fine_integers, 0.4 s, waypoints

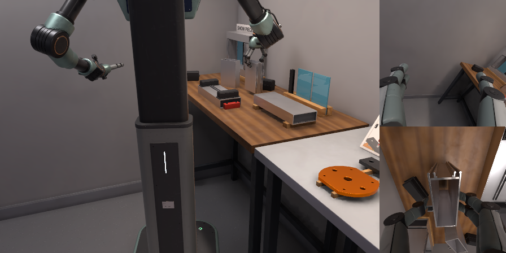R 504 -430 1046, 15 7 -99, -38 92 1, 46, tips 0 -32 144, 12 32 146, -12 32 146. L 379 331 1057, 98 0 -20, 8 -94 34, 126, tips 0 75 145, 12 -74 147, -12 -74 147. Base. Camera -1246 -146 1386, 93 4 -37, 3 -100 -4
50380,-42963,104614,-5823,29249,551,4615,0,-3166,14448,1151,3165,14617,-1152,3151,14596,37933,33109,105696,22432,4111,18238,12610,0,7514,14544,1151,-7407,14654,-1151,-7407,14654,0,0,0

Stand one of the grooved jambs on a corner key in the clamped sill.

48310,-44390,108088,1309,30102,136,3148,0,-162,13318,1152,662,13904,-1151,748,13893,37874,33150,105706,22406,4113,18253,12610,0,7516,14544,1151,-7410,14652,-1152,-7410,14652,10,4,0
